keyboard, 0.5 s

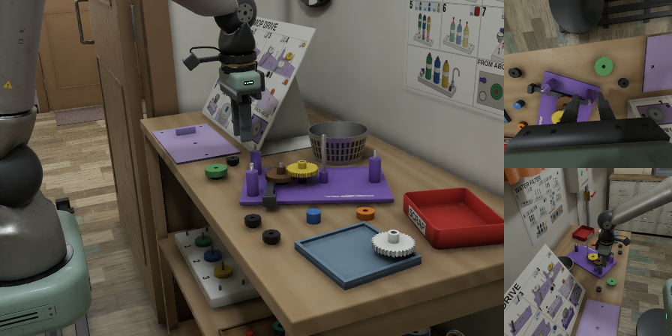R -34 312 1017, 0 100 1, -32 0 95, 33. Base. Camera 1214, -2 35 93, 100 5 0

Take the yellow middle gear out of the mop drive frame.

> d91 f7 s40
